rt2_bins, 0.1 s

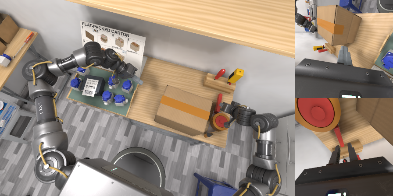R 666 -317 125, 46 23 -85, -14 97 19, 25. L 553 169 245, 2 -76 -65, -2 65 -76, 0. Base. Camera 226 -11 1046, 31 13 -94, 40 -91 1

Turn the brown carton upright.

0 122 125 137 139 136 131 216 126 124 123 128 128 128 254 128 128 128
